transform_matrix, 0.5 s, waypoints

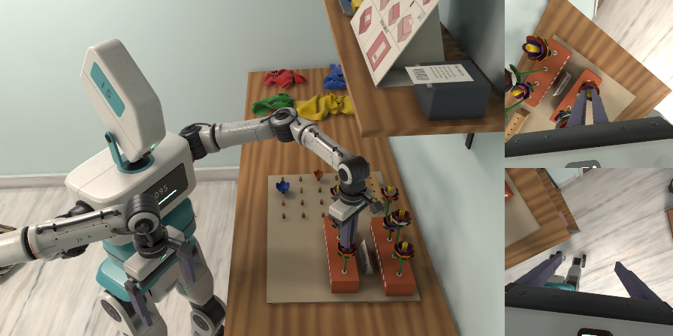R 384 -217 341, 0 0 -100, 0 -100 0, 128. L 592 258 210, -2 1 -100, -19 -98 -1, 13. Base. Camera 945 -559 1164, -50 61 -61, 80 59 -8
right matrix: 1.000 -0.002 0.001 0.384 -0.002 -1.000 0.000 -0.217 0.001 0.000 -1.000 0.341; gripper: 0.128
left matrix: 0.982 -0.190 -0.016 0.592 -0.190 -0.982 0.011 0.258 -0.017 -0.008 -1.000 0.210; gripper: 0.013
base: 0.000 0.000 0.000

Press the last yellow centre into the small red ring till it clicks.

left matrix: 0.980 -0.190 0.065 0.589 -0.190 -0.982 -0.016 0.259 0.067 0.004 -0.998 0.211; gripper: 0.011
